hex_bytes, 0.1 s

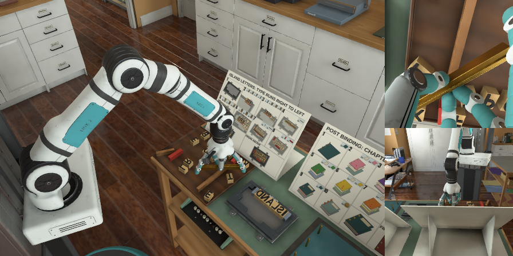R 60 982 833, -1 100 1, -1 -1 100, 10, tips 0 -13 147, 91 -30 145, 7 10 146, -7 10 146, -89 -29 145. Base. Camera 1057, -3 68 73, 100 5 0

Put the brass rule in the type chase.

6F06F88017F97F7969FFF800800800800800800800800800800800800800800800800800800
